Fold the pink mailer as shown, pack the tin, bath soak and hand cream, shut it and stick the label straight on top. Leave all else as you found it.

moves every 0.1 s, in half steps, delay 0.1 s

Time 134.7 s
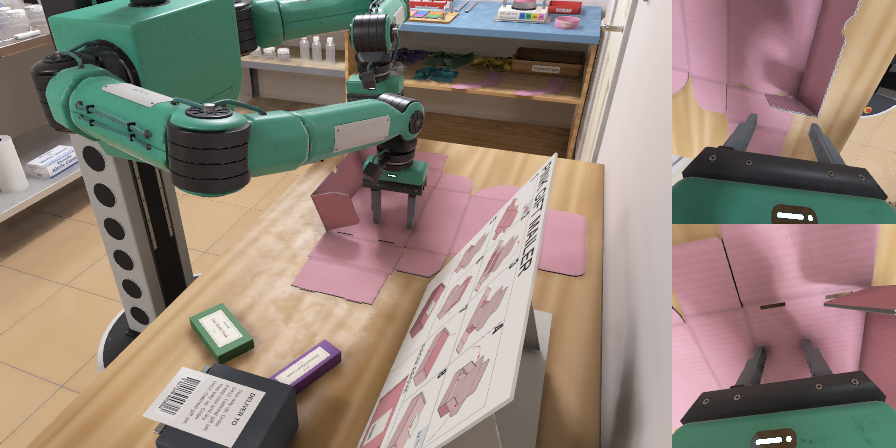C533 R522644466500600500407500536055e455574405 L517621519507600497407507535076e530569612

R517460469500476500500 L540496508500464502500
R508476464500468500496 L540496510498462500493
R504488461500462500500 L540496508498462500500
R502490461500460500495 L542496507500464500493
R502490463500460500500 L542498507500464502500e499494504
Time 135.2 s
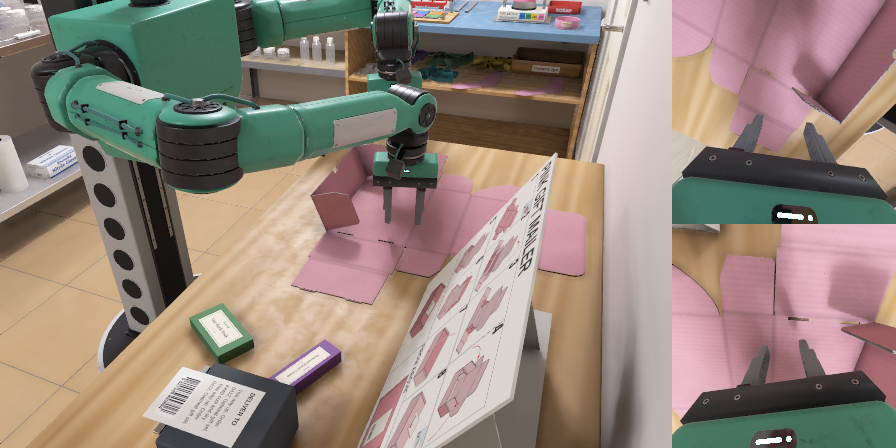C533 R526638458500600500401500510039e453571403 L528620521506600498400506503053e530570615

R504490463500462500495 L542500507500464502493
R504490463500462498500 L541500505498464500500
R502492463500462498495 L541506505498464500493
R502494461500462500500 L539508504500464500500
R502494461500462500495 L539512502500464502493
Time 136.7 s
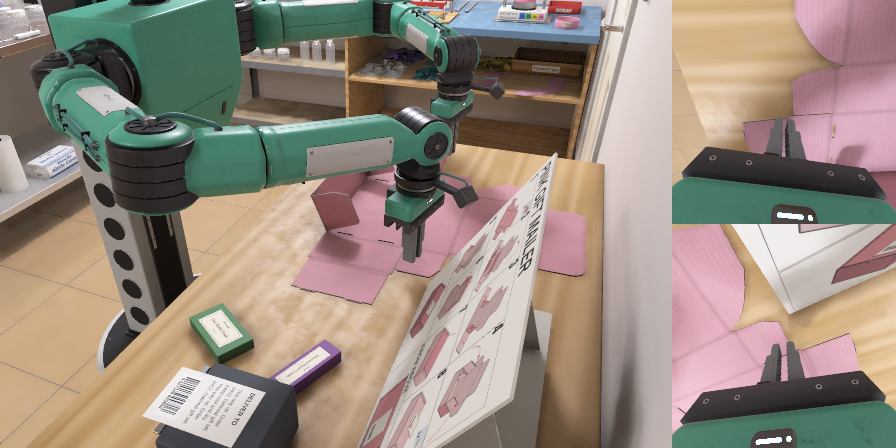C533 R526637428500600500441500419009e441573392 L558634523501600500443501418005e531576612

R491508467498466500500 L526524496500466502500
R492506475498470500500 L522518498500472500500
R493502485500482500500 L512512500
hold
R498498500
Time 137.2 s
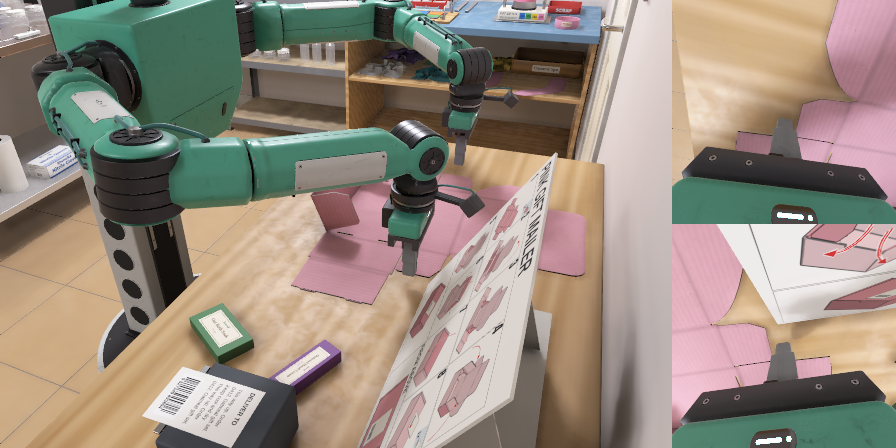C533 R524639422500600500463500407000e437574390 L564639522500600500462500407000e531578609

hold
L498498500500498500500
hold
R501508504 L497506496
R504524512 L494520491
R505532515 L494528489
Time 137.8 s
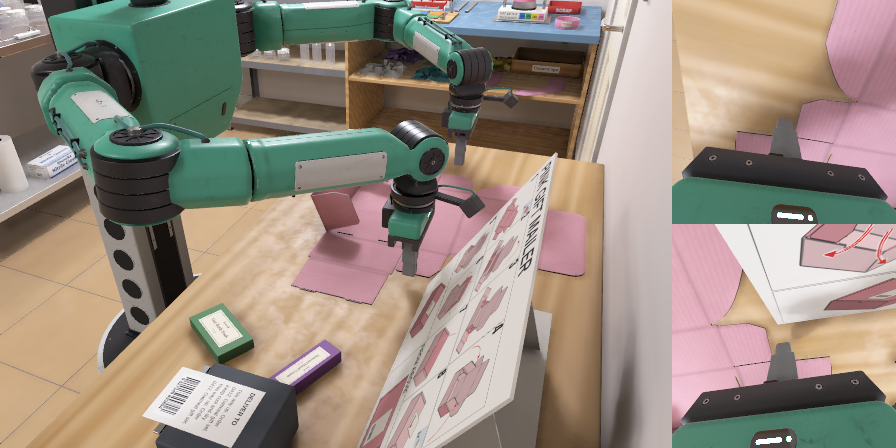C533 R524640422500600500463500407000e437575390 L564639522500600500463500407000e531578609

R504524512 L495524493
R501512508 L495512495
R502504510 L494502491
R502494514502500500500 L494490489498500500500
R502476514506500497500e504490501 L497474492494502501500
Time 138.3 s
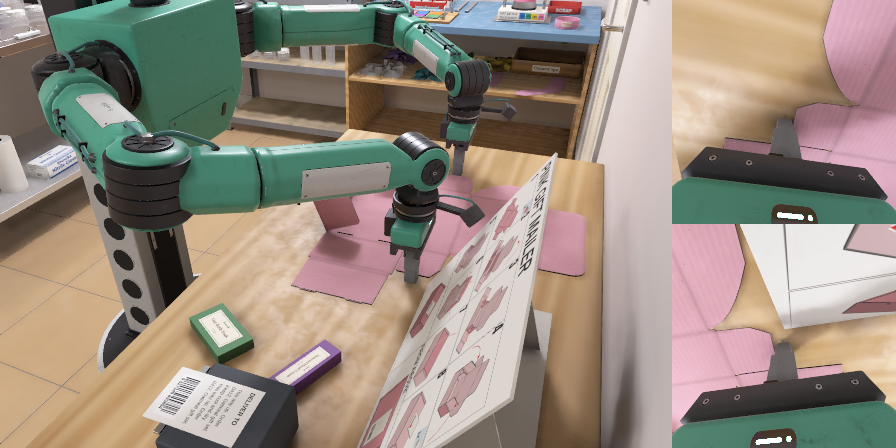C533 R525645424500600500462500407000e439577391 L563644519500600500463500407000e532581606

R502462510509500494500 L495460495490500504500
R502456514513500494500 L492456489487500504500
R503462516515500493500 L492462485485500507500
R505468517515500493500 L491470483485500507500
R501490506515498493500 L495492495483500507500
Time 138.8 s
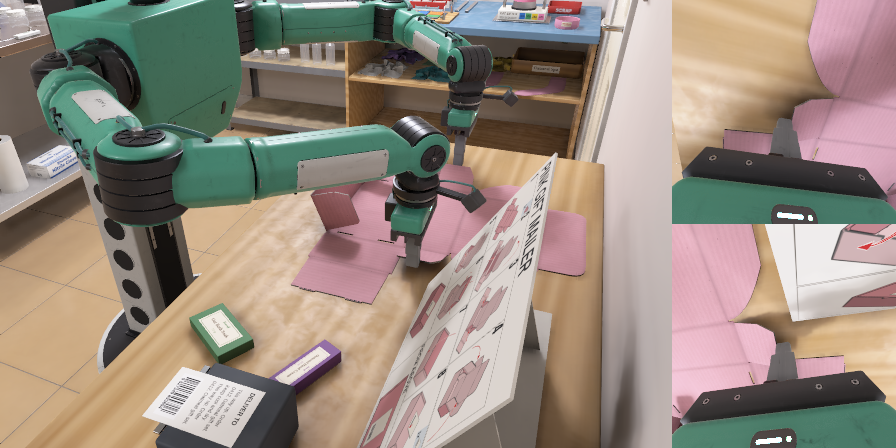C533 R526637427503600508462509408000e438575390 L562636517497600492463492408000e531579608

R494524489519498493500 L502526514481500507500
R491546479517500493500 L508548523483500507500
R493546485513502494500 L505546517489500506500
R495528493 L501528508492500503500
R495512497 L498512502
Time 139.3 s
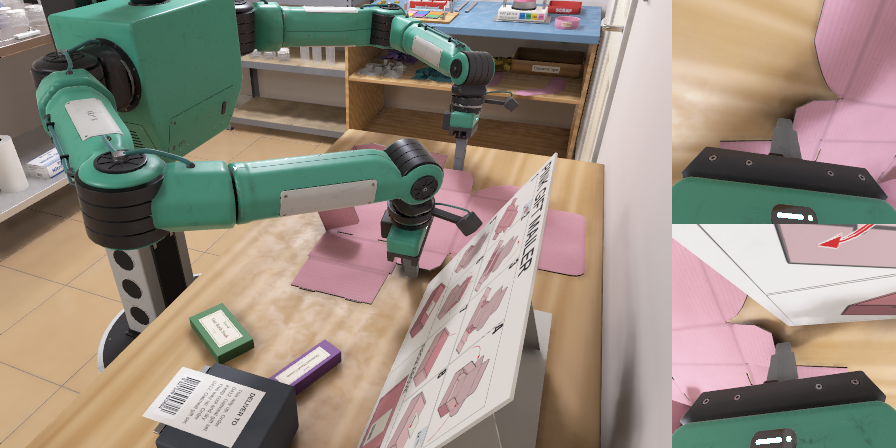C533 R526643425508597521463523410000e432581387 L563642519491597479464477410000e529585615

R496502499500500500500
hold
hold
R499506504 L495504495
R500506510500500500500 L494504487500502500500
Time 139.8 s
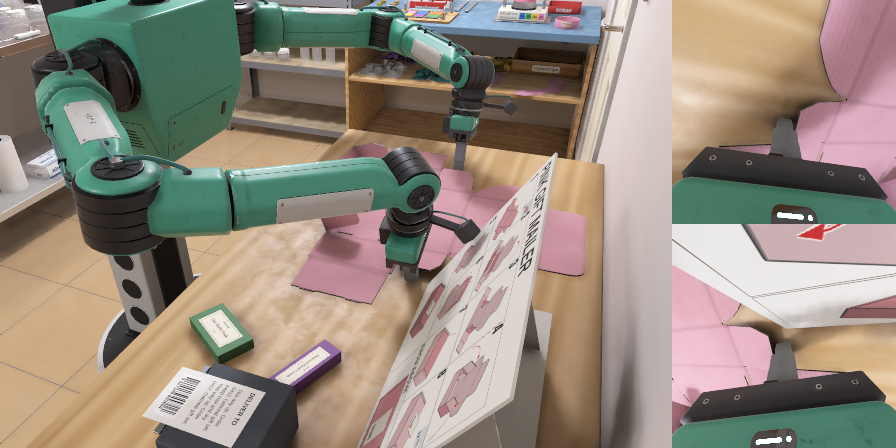C533 R526644425509597523463525410000e431582386 L563644519491597477464476410000e529586616

R503490518506500497500 L491486481494502503500
R506470525513500496500 L488466476487500506500e502494498
R509452529517500493500e500494500 L488452474483500507500e502492500
R511450541519498491500 L482452464481500507500e501498496
R516460548519498493500 L478464455481500507500e504504485
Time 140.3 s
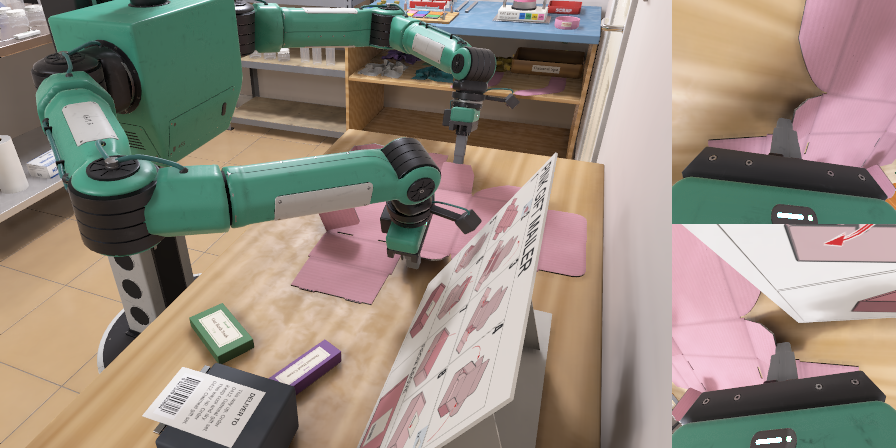C533 R527638429513594531464533413000e431582386 L561637514487594470464467413000e529585616

R520472551517500493500 L478472451483500507500
R523482555513500494500 L475482445487500504500
R522494561510500496500 L472494442490500504500
R522506563508500497500 L472508438490500504500
R522520559508500497500 L474520441490500504500
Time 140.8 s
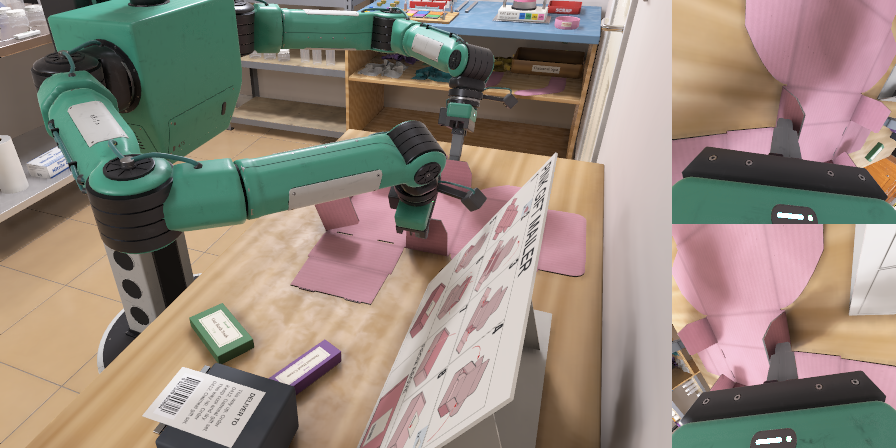C533 R533634443517589542466545417000e435583388 L555633501483589458466455417000e530586611

R519532554508500497500 L478532449492500503500e504524463
R517536544508500497500 L481536457494500503500e503520467
R511530533 L485530470
R505520519 L489520484
R502510510 L493510493
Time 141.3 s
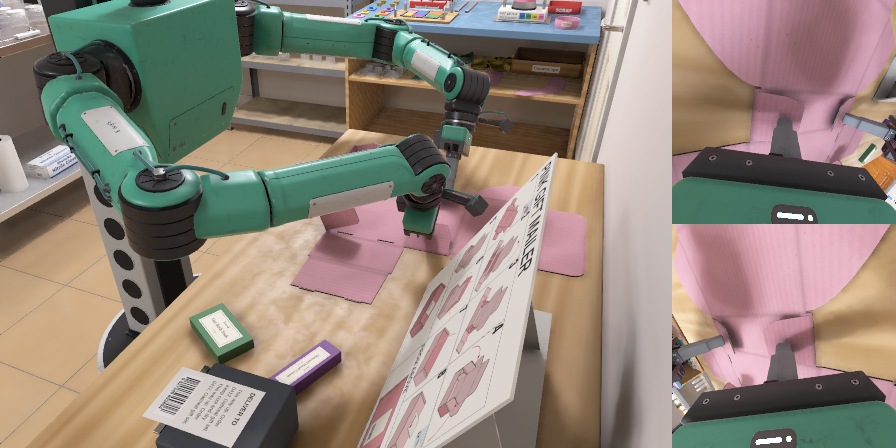C533 R537641454519587546467550420000e441588393 L551640489481587454467450420000e531591603

R499504504
hold
hold
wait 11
R492478489487500506500 L504476513513500494500
R486454474472500513500 L511452529528500487500
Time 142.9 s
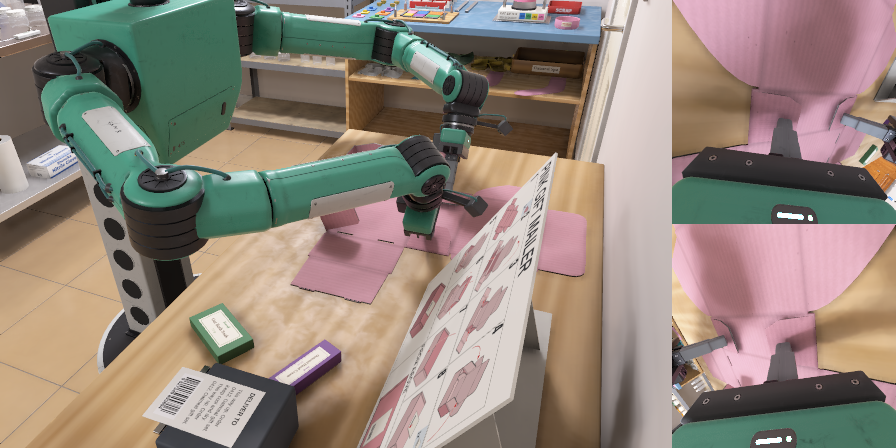C533 R537642455519587546467549419000e441589394 L551641489481587454467451419000e531592602

R481442458464500514500 L517442544536500484500
R476452453464500514500 L516452550536500484500
R478464449464500514500e516444512 L519462552536500486500
R477472447464500516500e512444512 L521470553536500486500
R474474439468500513500e507454507 L524474561532500487500e499458492
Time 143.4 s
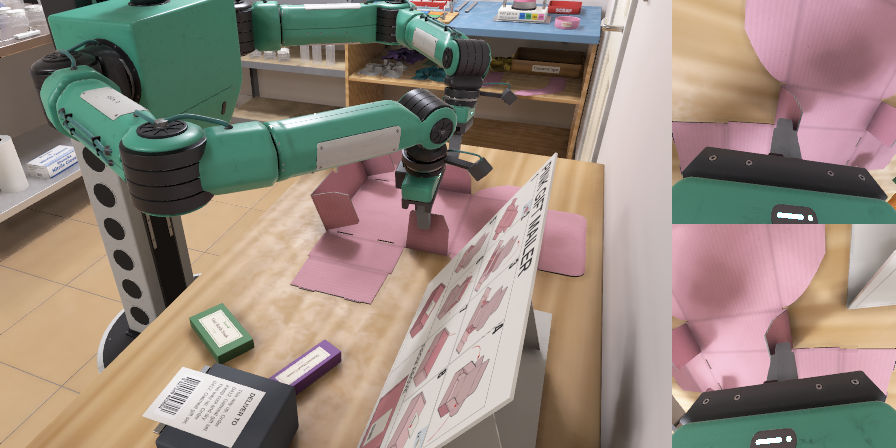C533 R533631445508598519463521409000e444574395 L555630499492598481463479409000e533578599

R472476438472500513500 L524476563526500488500
R479482457483500507500 L517480542517500491500
L505492517
R498500498
hold
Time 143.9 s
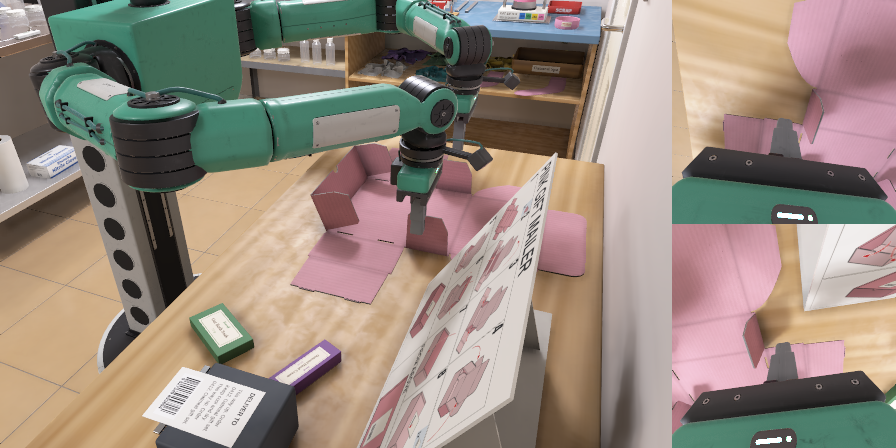C533 R528627433500600500462500407000e443566395 L559626511500600500462500407000e533571600

hold
hold
R498498502 L496498501
hold
R498498502
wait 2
R462504476 L491504544
R425510451 L484512588
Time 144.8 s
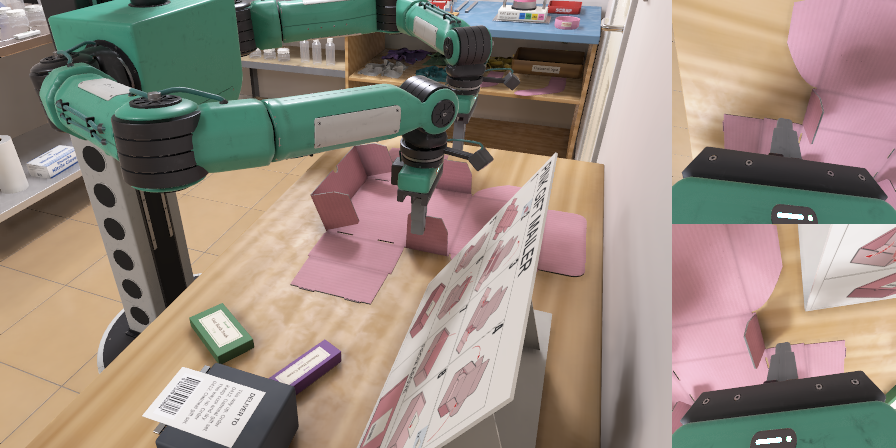C533 R528627433500600500462500407000e444566395 L559626511500600500462500407000e533571600

R405512436 L480514613
R407512438 L477512611e474508600
R409518438 L481516610500500502500e467506598
R410522442 L479522607e464508591
R407534452 L472536600e461516585
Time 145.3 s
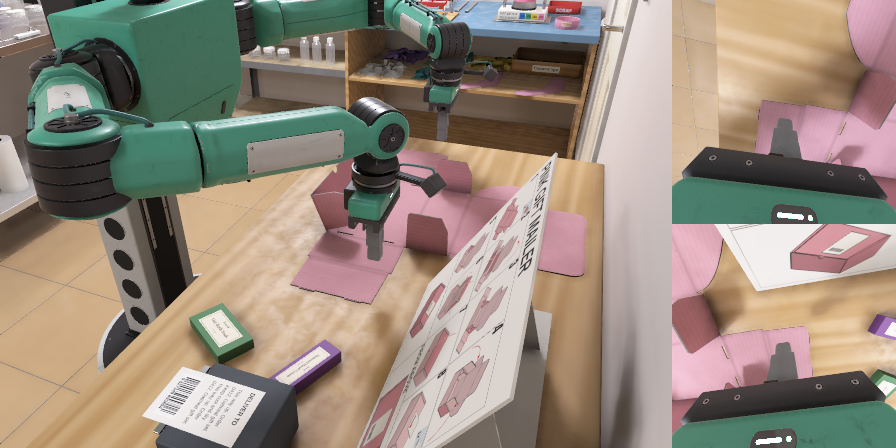C533 R507630419501600500462500407000e422568382 L555629536501600500462500407000e526573625

R413540463 L465542587
R436536480 L469538560
R466524491 L483524531
R488510498 L494510511
hold
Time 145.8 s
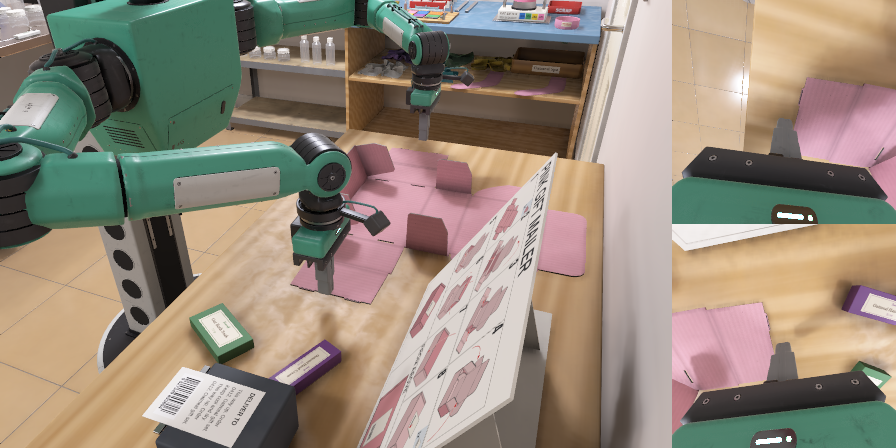C533 R490639410501600500462500407000e404572376 L548638554500600500462500407000e517576642

hold
hold
hold
R501514506 L495516493
R504530512 L494530487
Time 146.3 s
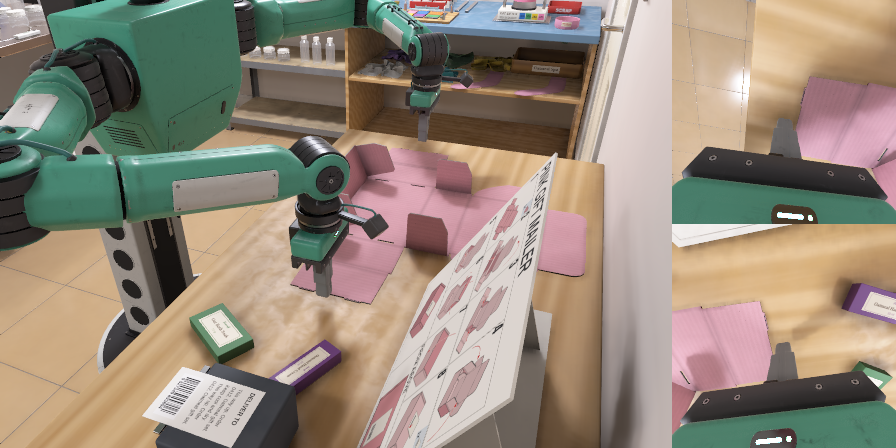C533 R489639410500600500462500407000e404572376 L548639555500600500462500407000e517576642

R504530512 L494530487
R503518508 L497518492
R502506510 L495506493
R502498512 L492498491
R502488512 L494486491
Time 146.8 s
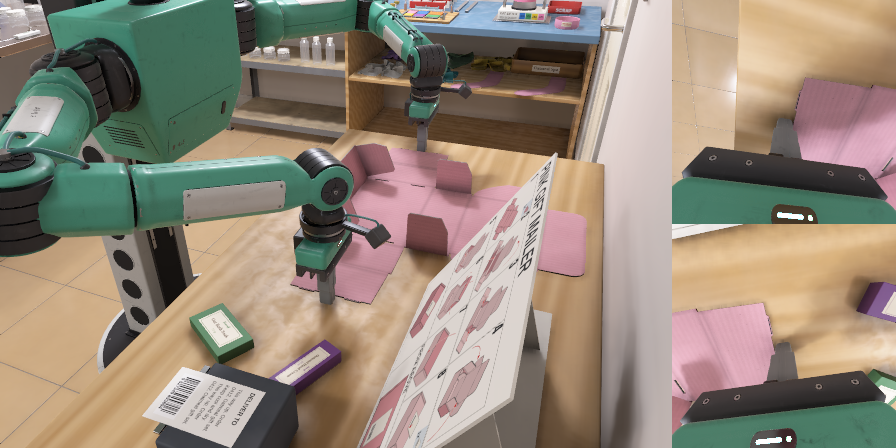C533 R490645413500600500462500407000e406574376 L547644552500600500462500407000e519579640

R501472508 L497472494
R502458512504500497500 L494458489494500501500
R505452517510500496500 L489452484490500504500
R508452523513500494500 L488454478487502506500
R510458527517500493500e498498500 L488458474483502507500e498488502
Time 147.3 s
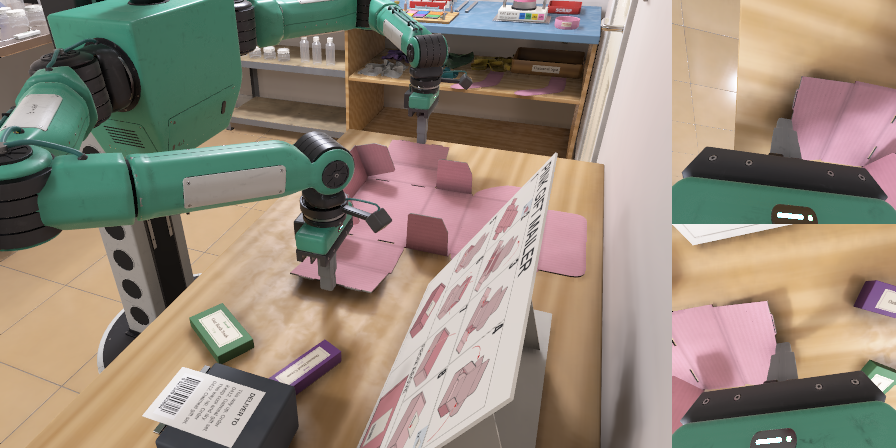C533 R491639414500600501462501408000e406572376 L547639551500600499463499407000e519577640

R510468527517500493500e498494500 L488468474481500507500
R507480521517500493500 L489480480483500507500
R497510494515500492500 L501510506485500507500
R485542468515500493500 L511542533485500507500
R484562464513500494500 L512564537487500506500
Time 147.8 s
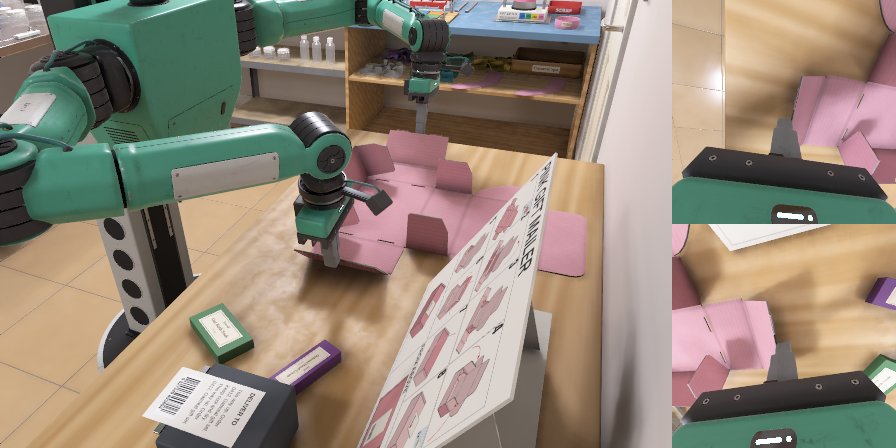C533 R492632418506599515462516409000e403572376 L545631547494599485463484409000e517575643

R488564478509500494500 L508566525490500504500
R494546489506500497500 L504548513494500501500
R497520494 L501522508
R498504498
R498504498500500500500
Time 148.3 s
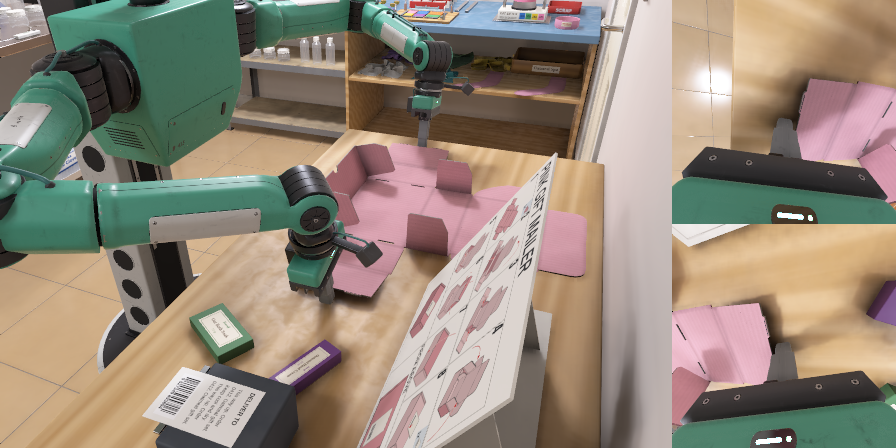C533 R490644413509597522463524410000e397578374 L547644552491597477463476410000e513581649

hold
hold
R501508508 L495506495
R505506515500500500500 L490506485500500502500
R505490521504500499500 L488488478496502503500
R508470523510500496500e504488499 L488468476492500503500
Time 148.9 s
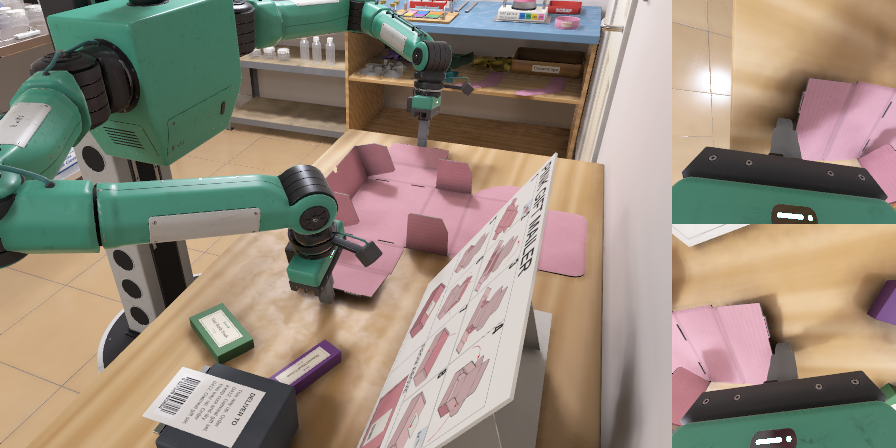C533 R490644413509597522463524410000e398578374 L547644552492597478463476410000e513581648

R508450523511500494500 L488450478488500504500
R509444531511500494500 L484446474488500504500
R510450535510500496500 L483452468488500504500
R512456537510498496500 L484456464490500504500e510486488
R514458538510498496500 L484458462490500504500
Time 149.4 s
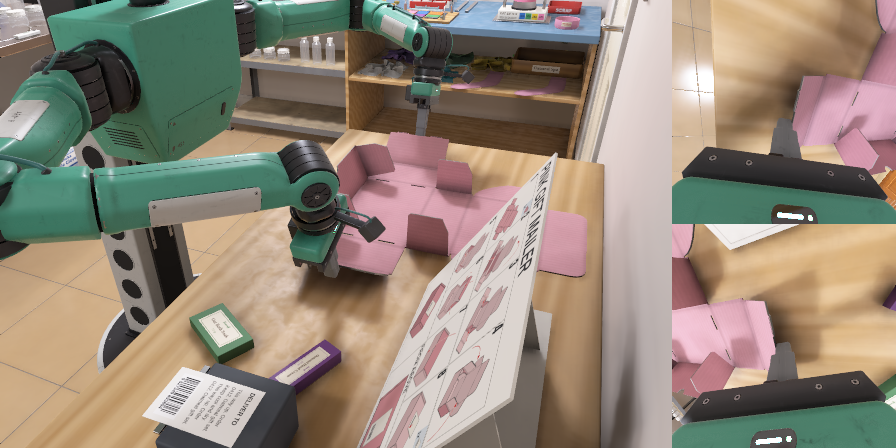C533 R493634419512595530463532413000e398575374 L544633546488595470464468412000e514580647

R515460540508500497500 L481460460492500503500
R515462542506500497500 L481462458494500503500
R515464544 L481464457
R518466550 L478464451
R522466559e549476512 L473466444
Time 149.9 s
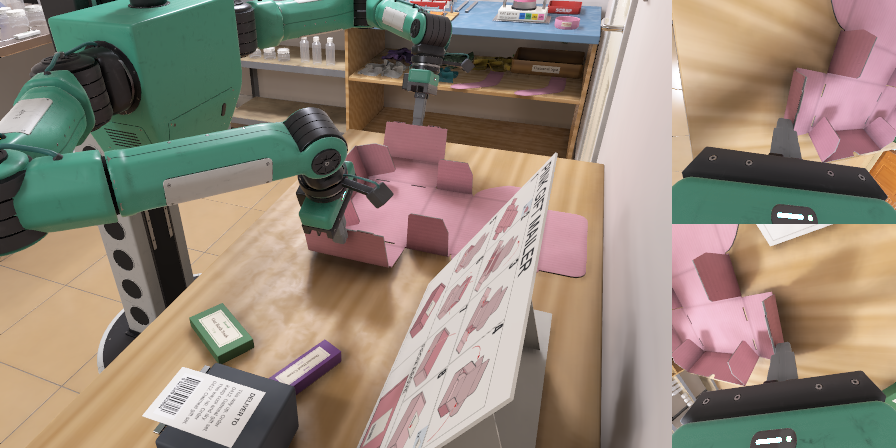C533 R497625429514593535465538414000e402574375 L541624536486593465465463414000e517577642

R525470565e555478515 L469470436
R527476569 L469476432
R528488570500500500500 L468488430
R528498570 L468498430
R525506569 L471508434e525498439
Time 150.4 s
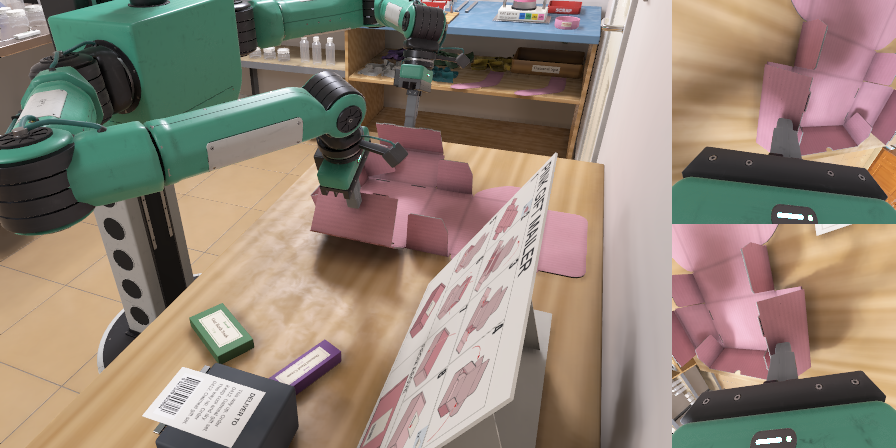C533 R504618445514593535465537414000e416569379 L534618520486593466465463414000e524574630

R522512561 L472512440e521500442
R512510539 L482508462e512498464
R505506515 Le505504483
L498498500
hold
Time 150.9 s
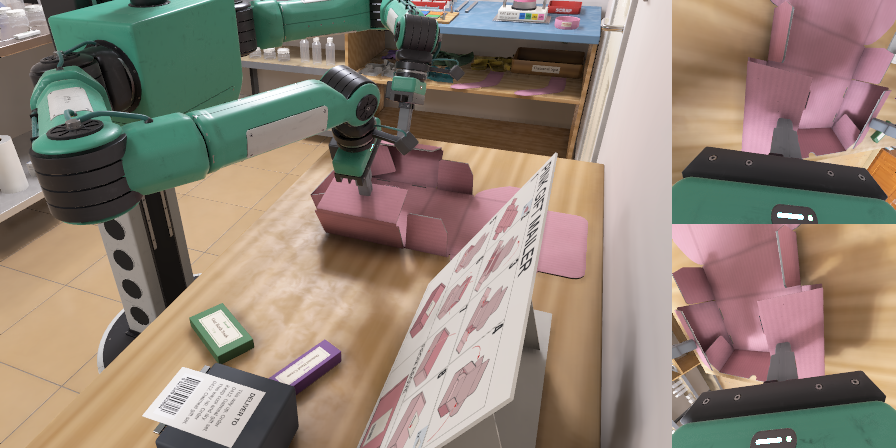C533 R508620457514593534465537414000e426569384 L529619508486593466465463414000e528573619

hold
hold
R498498500
R494494491 L502494510
R484478462 L514480538
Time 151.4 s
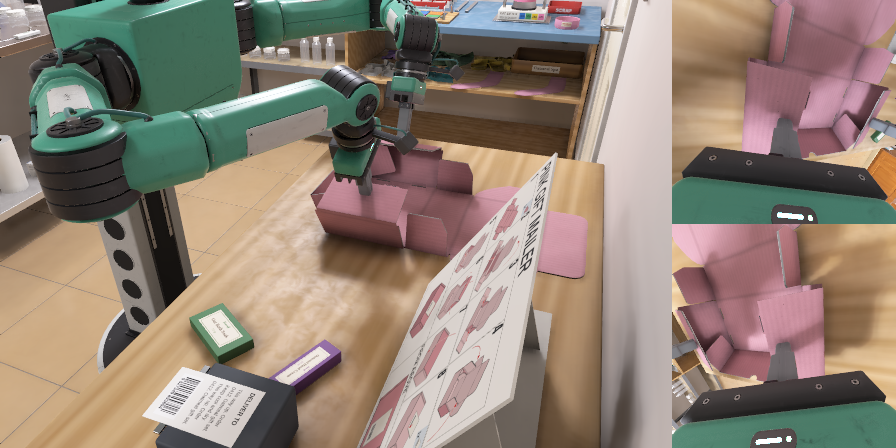C533 R508620457514593535465537414000e426569383 L529620508486593465465463414000e528574619

R471470436498500500500 L527470567502500500500
R463480419494500501500 L534480586506500497500
R462498415490500504500 L535498590509500494500e473492559
R461510411485500507500e451494486 L537512593515500493500
R461512411481500509500 L537510593521500493500
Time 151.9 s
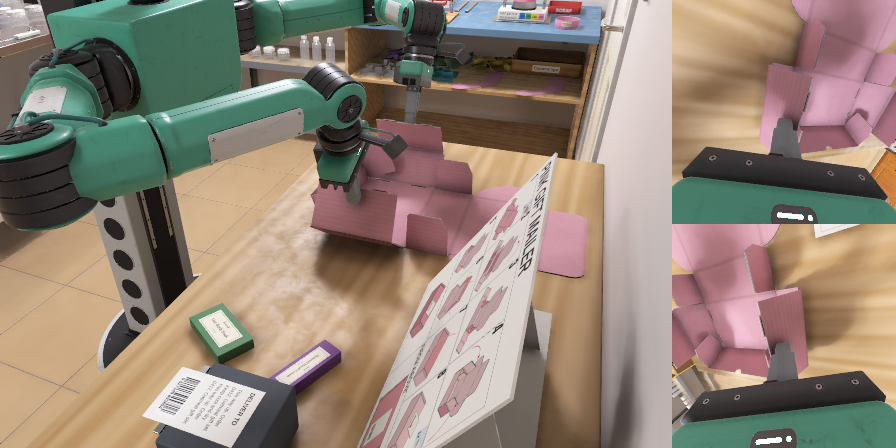C533 R502617441513594531464534413000e414569379 L535616524487594468464466413000e523572632

R461500411475500510500 L537498593527500490500
R474490417476500512510 L542486574527500492510
R514476437484498515508 L556476523522500500508
R557474462491498520500 L568476471520502509503
R586486494498498523506 L566488433516502514500e552482382
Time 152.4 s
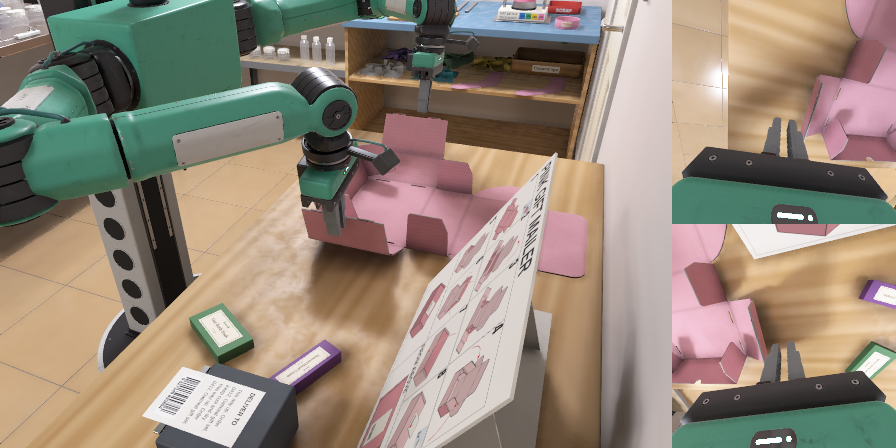C533 R496616420504599515462515409006e408565377 L547615543492599488463486408006e520570637

R596500517500500522513 L557500414515502516506e548484369
R597506533499498520500 L546506407515502516500
R588508544499498520507 L535512403514502514507
R573518563501498520500e616504578 L524520401514500514500
R551528579501500520506 L512530401514500514507
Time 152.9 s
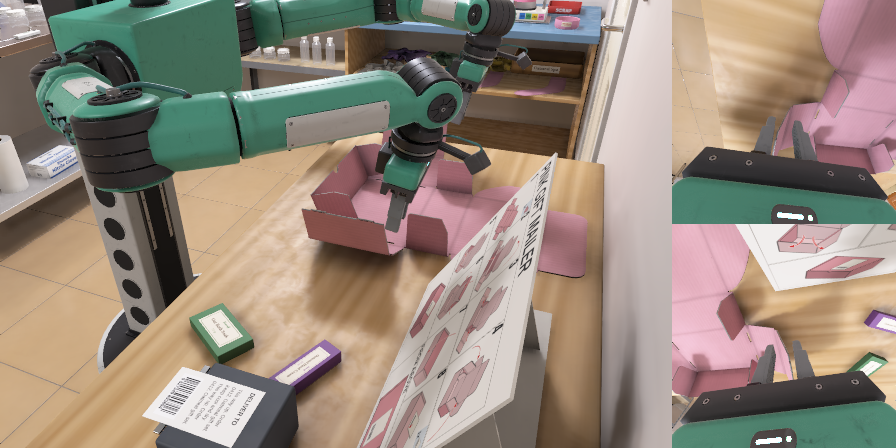C533 R520615424484598514462507408026e439563392 L562615522478597502462493408025e532567604

R527534593499498520500 L500538401514502514500
R507534590499498518503 L491540408514502514500
R498526573500500514500 L488532429510500511500
R496516547501500508500 L491520455507500505500
R498506525501500504500 L495508479502500502500
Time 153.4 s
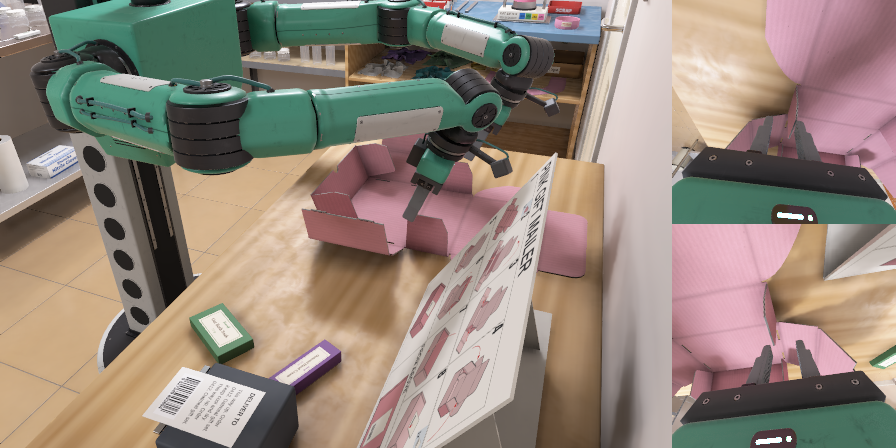C533 R527623444467593514462500408035e457567407 L563624499465593514462499407032e532572570

L495502495500500500503
R498498500
hold
L498498500
hold
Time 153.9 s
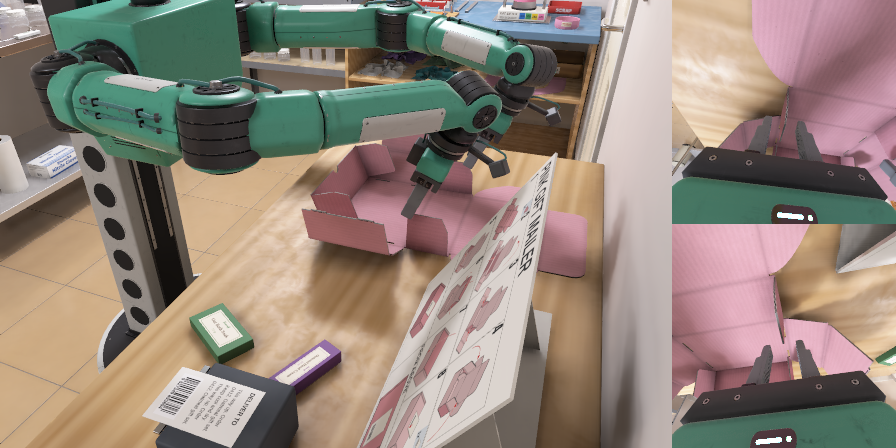C533 R527624448465593514462500408035e458568409 L563625496464592515462500407035e531573566

hold
L492514501
Re505502505 L484530501500502500500e499514496
L482540501e500520500
L484536501e500518500
L488522502
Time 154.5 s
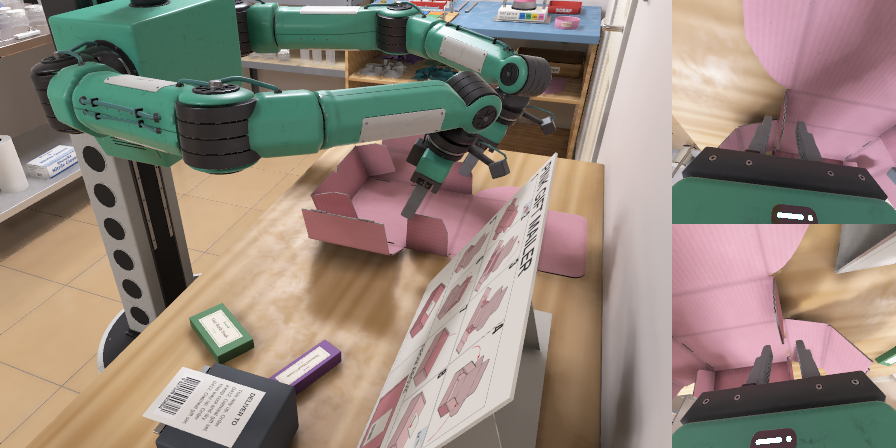C533 R527624447465593514462500408035e458568409 L561630496464592515461500408035e532575567

L494508501
hold
L496498501500500500494
hold
L498498502500500500494
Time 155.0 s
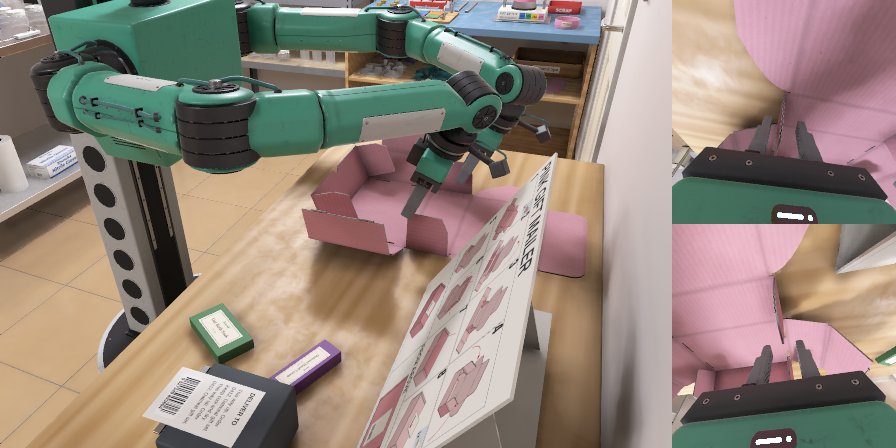C533 R527624447465593514462500408035e458567409 L559634496464592515461500408032e532576568

L498498502500500500494
L498498500500500500494
L498498500500500500494
L498498500500500500494
L496498503500500500494
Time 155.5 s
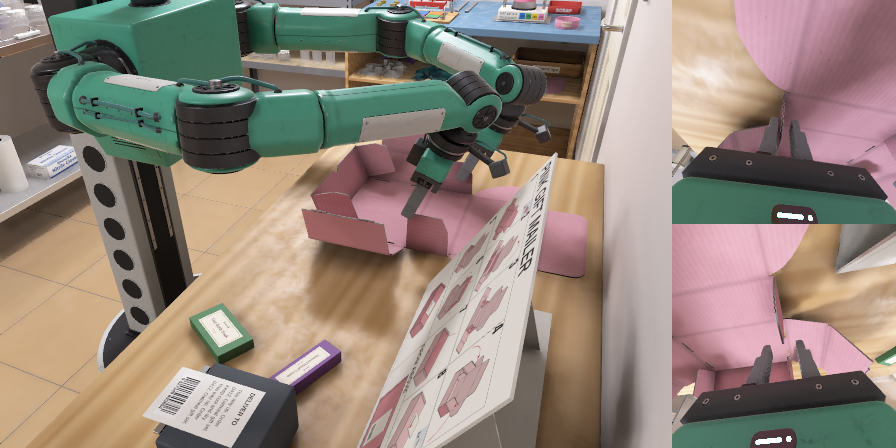C533 R527624447465593514462500408035e458567409 L559634496464592515462500408017e532576568

L496498503500500500495
L498498502500500500496
L498498500500500500497
L498498500500500500497
hold
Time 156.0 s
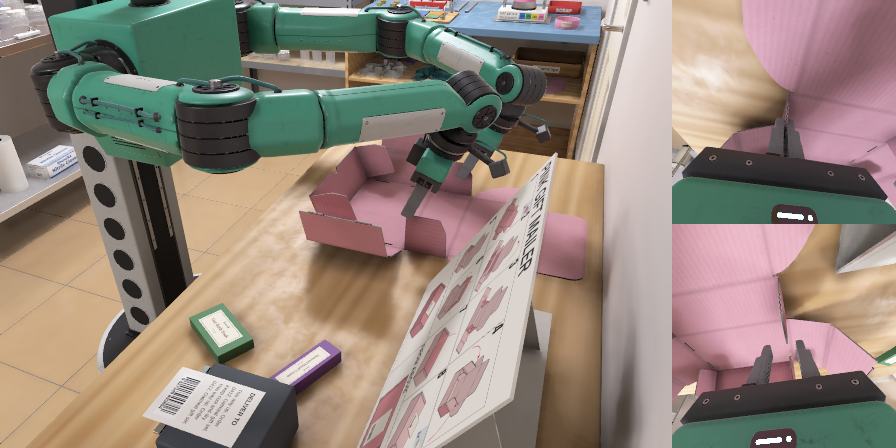C533 R527624447465593514462500408035e458567409 L559634496464592515461500408003e532576568

hold
L496498503499500496500
L492492503493500485504
L487486506487500472500
L483482509484500464500
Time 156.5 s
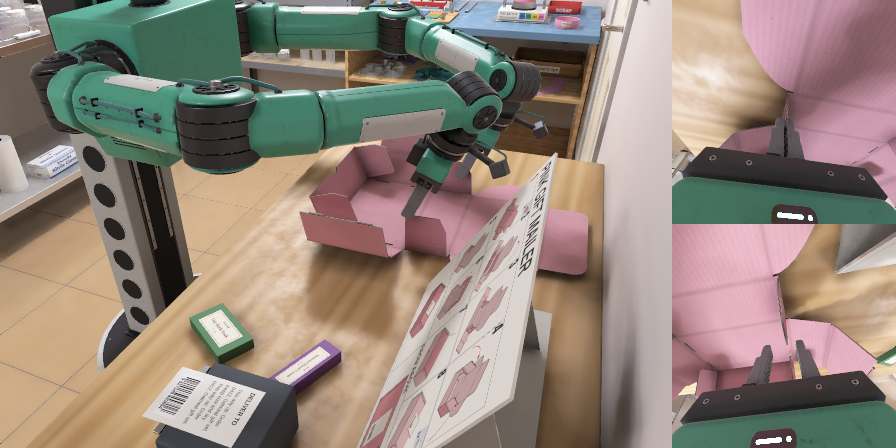C533 R527624447465593514462500408035e458567409 L559633496470595513461500408002e532576571

L481482509482500462500
L481484507482500462500
L481486507483500460500e501478555
L481488507483502460500e498474551
L479490507484502462500e497484547
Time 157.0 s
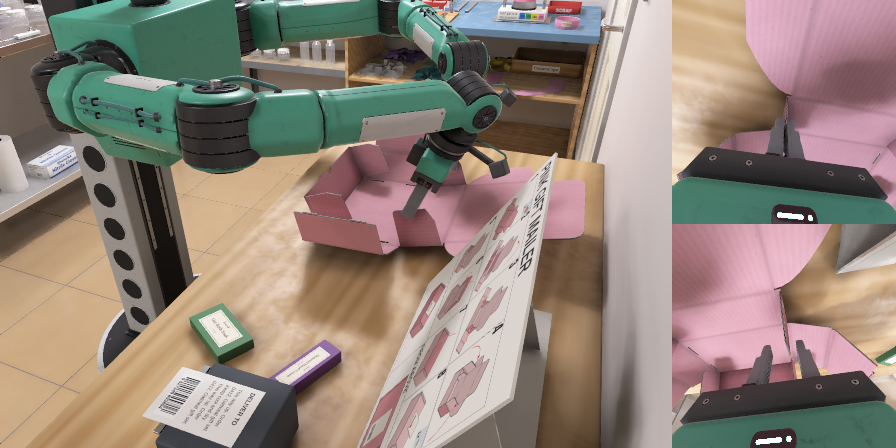C533 R527624447465593514462500408035e458568409 L554629498503600499462500408003e533570588

L481492509484500464500e497490543
R498502502 L481494509486500466500
R492514503 L485494507487500472500
R487524504 L487496504490502477500
R488520502 L492498503494502487500
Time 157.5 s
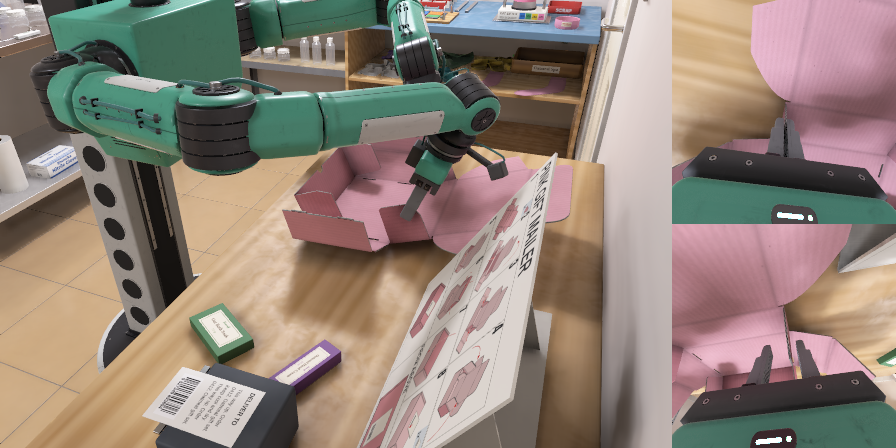C533 R526625448465593514462500408035e458568408 L550628500529595488462500408003e532566599

hold
hold
R498498502500502500494
hold
R498498500500500500494
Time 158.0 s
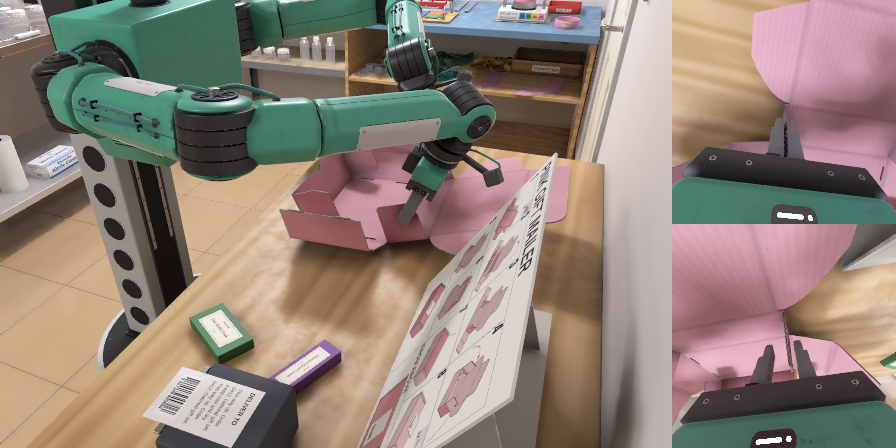C533 R525628448465593514461500408029e457570408 L549627500533593486461500408002e532566601

hold
R498498500500500500494
hold
R498498500500500500494
hold
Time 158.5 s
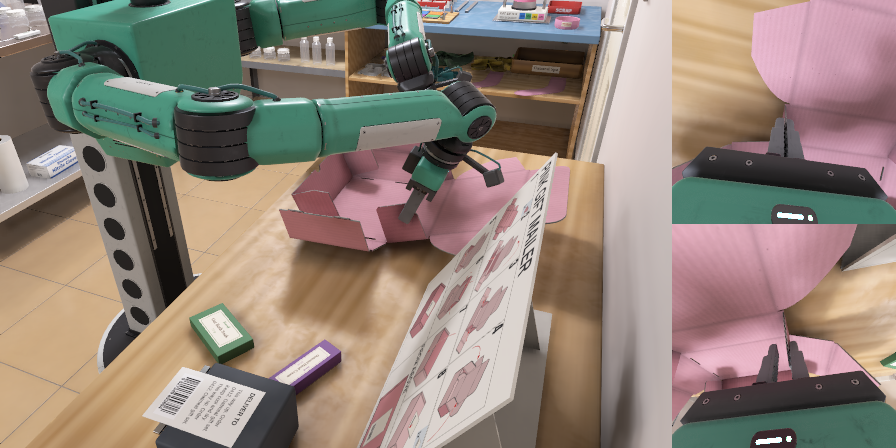C533 R525628448465593514461500408011e457570408 L549627500533593486461500408002e532566601

R498498500500500498497
hold
R498498502500500500497
R498498502
L495498495498500498528
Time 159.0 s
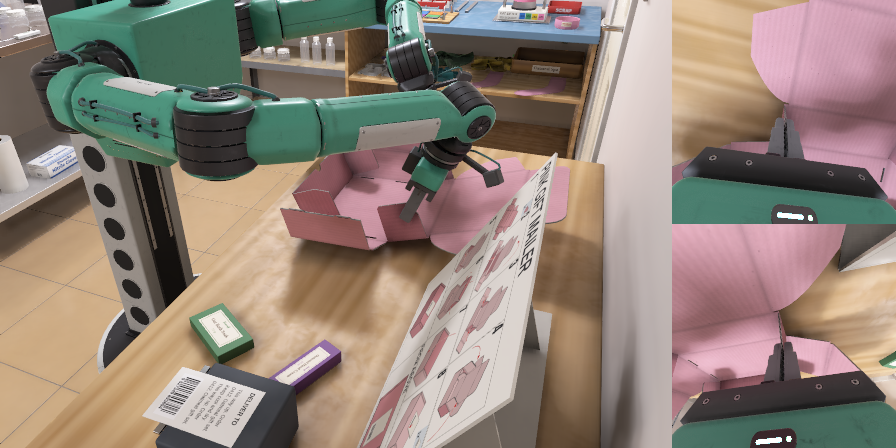C533 R525628447465593513461499408003e457570407 L549628501534593487462501408002e532566600

hold
R499498504504500497497 L495498497496502499500
R498498500502500498500
R496498501499500496500 L498492502
R491500506493500485504 L488460504503500506500
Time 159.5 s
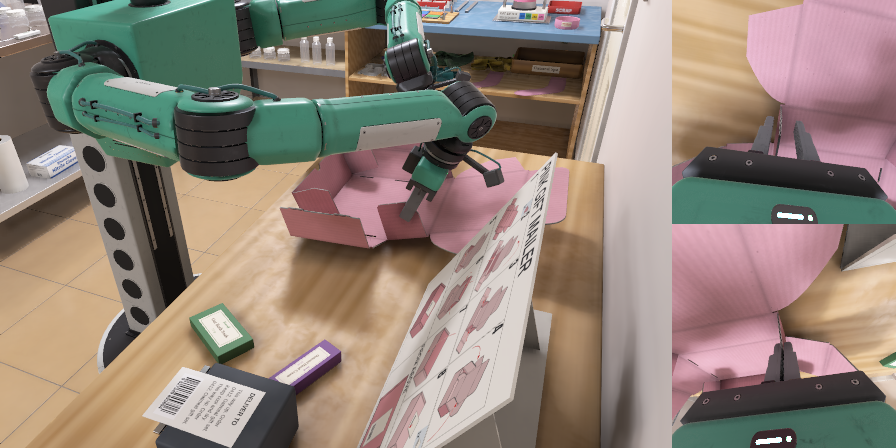C533 R525628448465592514461500408002e457570408 L549628500534593486461500408030e532566600

R485502507490500473500 L473430510506502511504
R479500507486500466500 L452432518510512513500
R479502507486500466500 L435456527512524510507e494474513
R481504507486500466500e463480470 L428472530514534510500e494478515
R483506507486500466500 L424476533514536510505e495482517
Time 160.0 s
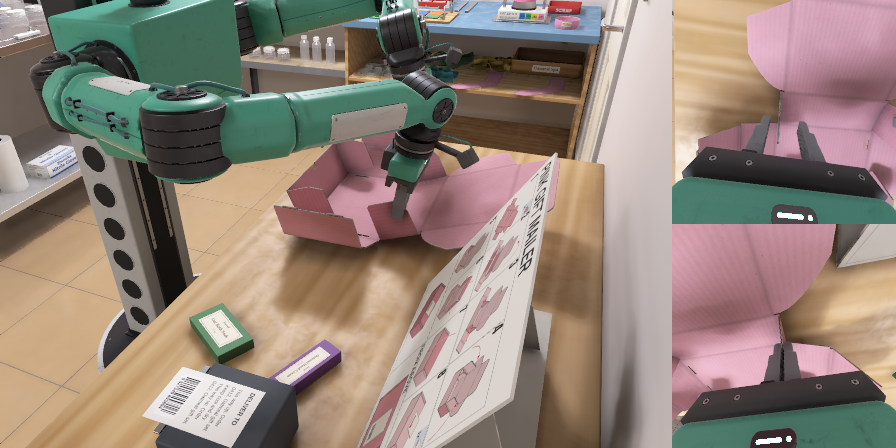C533 R521629450487599505461500408003e450566400 L539615504525596489451503413040e531560602

R481506507486500466500 L424480531514538510500
R479510509485500468500 L431482527514538510503
R479518507485500468500 L456490517511538506500
R479524507487500470500 L485498507507538505500
R479532507487498470500 L496506501507540505500
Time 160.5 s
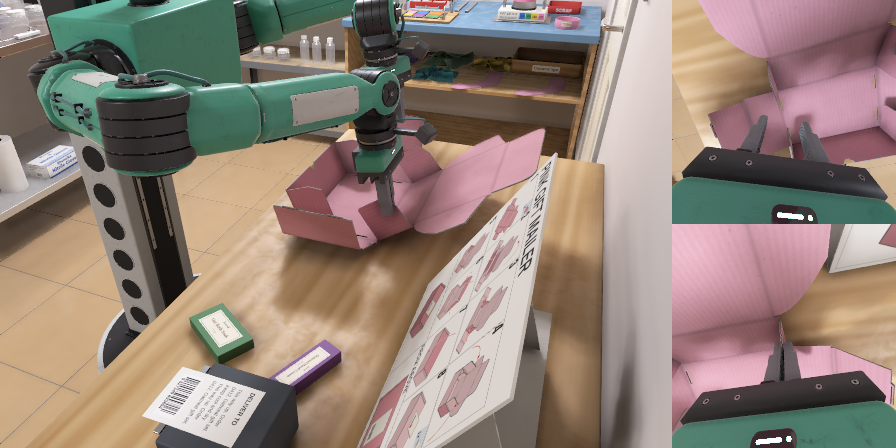C533 R518628451518598492461500408003e441561394 L523611511515599493424507435048e530557606

R481534507487498472504 L500506498507540505505
R483530507491500481500 L498504498507540503500
R488524504496500490500 L498502500505538503503e500500502
L498502500505540503500
L498502500505540503503
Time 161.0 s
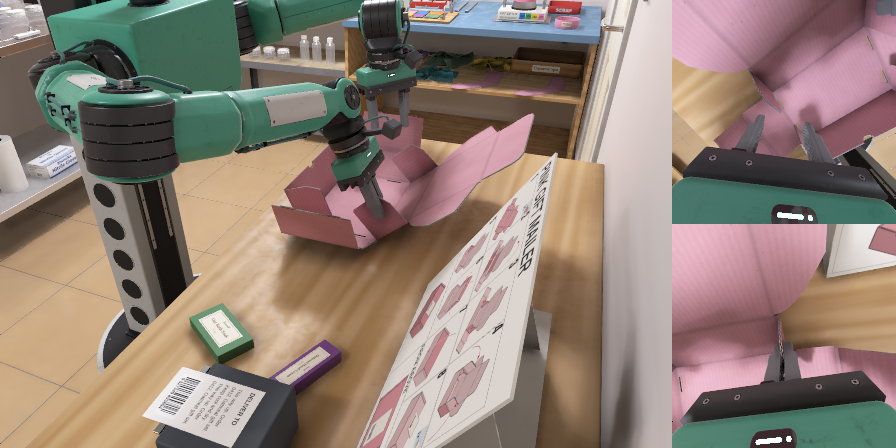C533 R515630452538591485461500408003e437562391 L523613510509599493406506466056e530559606

L496504501507540503500
R494520501 L498504502507540503503
L498502500505540503500
L498502500505540503500
L496504501505538503500
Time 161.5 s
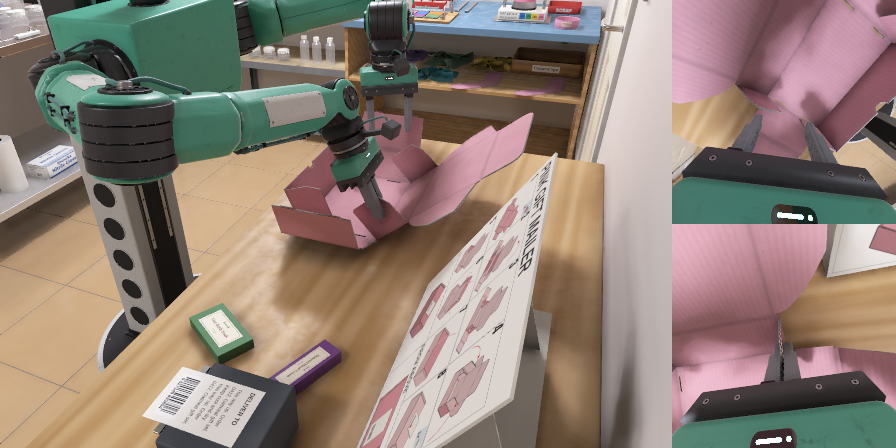C533 R515631452538591485461501408003e437562391 L523614511504600495400504499062e531560605

L496504503505538503505
L498504502507540503500
L498502502507538503500
L498502500504526501500e501496492
hold
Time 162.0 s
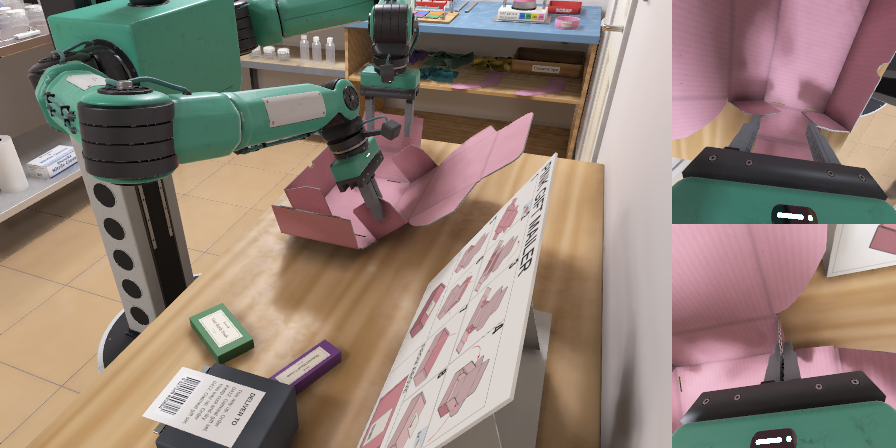C533 R515631452538591485461501408003e437562391 L522615511500600500407500536067e531562603

L498498500500502500500
hold
L500498500
hold
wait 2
L468510479500500500496
